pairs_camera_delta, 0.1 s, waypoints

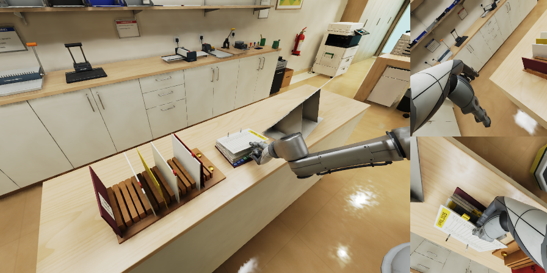R 213 43 784, -47 -39 79, 8 88 48, 0, tips 17 43 134, 18 58 136, 7 49 68, -11 46 60. L -574 66 253, 0 79 61, 25 60 -76, 104, tips 9 10 133, 25 -112 135, 6 -113 135, -11 -113 131. Base. Head -14 38. Camera 587, 0 -79 -62

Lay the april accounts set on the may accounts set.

R: position x=+2 y=+8 z=-2 rotation rx=-7.0 ry=+3.1 rz=-3.3 thumb thumb_x=+0 thumb_y=-1 thumb_z=-1 index index_x=+0 index_y=+0 index_z=+0 middle middle_x=+0 middle_y=-1 middle_z=+1 ring ring_x=+0 ring_y=+0 ring_z=+0 | L: position x=-1 y=+0 z=+0 rotation rx=+0.0 ry=+0.1 rz=+0.2 | base forward=+0 left=+0 turn_left=+0.0 | head pan=-0.5 tilt=+0.1
